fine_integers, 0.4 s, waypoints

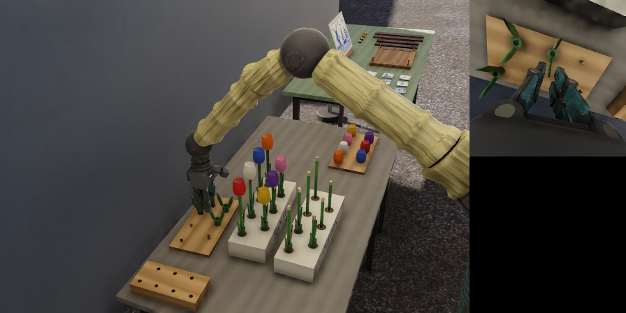R 734 -665 90, 0 0 -100, 38 93 0, 19. Base. Camera 619 574 1043, 1 -85 -53, -100 3 -5
73445,-66537,8983,-6060,-30782,-56,1898,0,0,0

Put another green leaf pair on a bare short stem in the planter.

73458,-66576,8949,-6065,-30790,-53,1,2,1,3
